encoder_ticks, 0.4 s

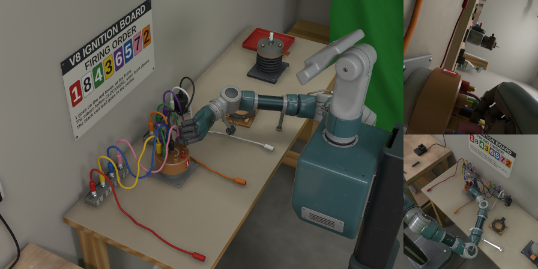R joints 28 53 -34 100 131 -46 -147, 563 -104 108, 79 55 -28, -53 84 15, 2, tips 15 35 105, 18 58 108, 7 45 63, -11 43 56, -22 42 51. Torso joints 674. Base. Camera -128 1003 1209, 36 -68 -64, -88 -48 0
2372,2647,1663,3181,3542,1528,370,2,15,35,105,18,58,108,7,45,63,-11,43,56,-22,42,51,674,0,0,2048

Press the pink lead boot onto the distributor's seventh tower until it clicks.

2380,2657,1657,3194,3524,1535,380,0,19,49,97,21,43,98,7,44,63,-10,43,56,-22,42,51,675,0,0,2048
